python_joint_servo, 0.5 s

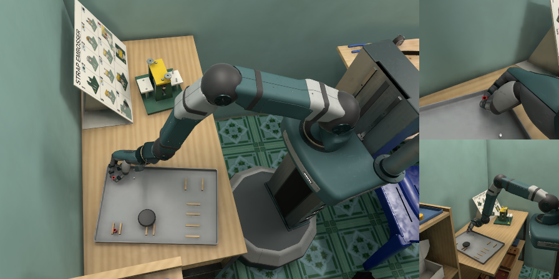R joints 20 66 95 -34 54, 685 -192 29, 56 32 -77, 49 -87 0, 1, tips 15 34 124, 16 56 125, 7 44 67. Torso joints 719. Base. Camera 614 303 1083, -25 -43 -87, -93 37 8
arm.servo_j([0.354, 1.160, 1.660, -0.586, 0.950])
arm.gripper.move(0.001)
arm.move_thumb(0.015, 0.034, 0.124)
arm.move_index(0.016, 0.056, 0.125)
arm.move_middle(0.007, 0.044, 0.067)
torso.move(0.719)
base.move(0.000, 0.000, 0.000)

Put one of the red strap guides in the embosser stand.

arm.servo_j([0.459, 1.030, 1.856, -0.655, 0.953])
arm.gripper.move(0.000)
arm.move_thumb(0.015, 0.040, 0.122)
arm.move_index(0.017, 0.050, 0.124)
arm.move_middle(0.007, 0.045, 0.064)
base.move(0.000, 0.000, -0.001)
